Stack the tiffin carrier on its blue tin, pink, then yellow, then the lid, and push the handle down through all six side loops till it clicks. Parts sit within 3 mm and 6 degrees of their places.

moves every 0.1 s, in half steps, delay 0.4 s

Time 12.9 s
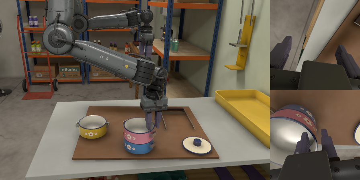C521 R522614446501600500595499530034e443528434 L516570568500600500535500406094e426528570

R494460502502504500505
R466454511502516500500
R437460522500528502500
R409478531500540502500
R395496536500548500500
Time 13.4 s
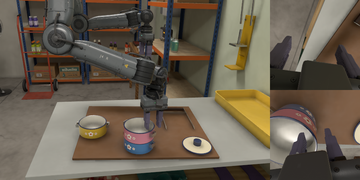C521 R522610446501600500595499530040e441528436 L516570568500600500535500406094e426527570

R387504538500550500500
R389504538500550502500
R391504540500552502500
R391506540500552500500
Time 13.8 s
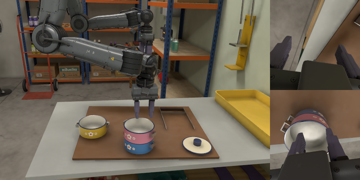C521 R510603450501600500599499511045e428528444 L516570568500600500535500406094e426527570

R391506538500550500500
R393504538500550500500e458446445
R397504538500548500500e467454459
R403504533500544500500e473464475
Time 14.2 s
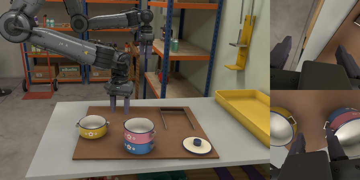C521 R486604459500600500596500472045e406517436 L516570568500600500535500406094e426527570

R419502527500538500500
R435502522500530500500
R455502516500522500500
R470502511500514500500
